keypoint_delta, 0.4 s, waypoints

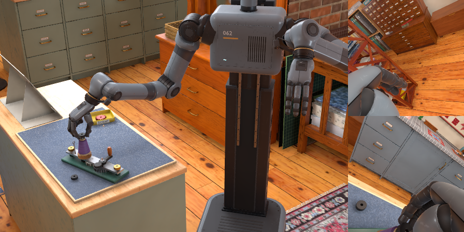R -395 939 1707, 0 100 -1, -93 0 -37, 18, tips 19 29 123, 25 62 124, 6 64 125, -14 43 56. L 351 663 1373, 1 100 0, 28 0 96, 96, tips 17 13 122, 29 -106 123, 6 -107 125, -18 -107 121. Base. Camera 1094, -1 45 89, 100 3 0

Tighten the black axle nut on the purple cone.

R499498502482501476513501530t497505499i500498499m500494498r500499500 L501499502499501501499501501 B500500499
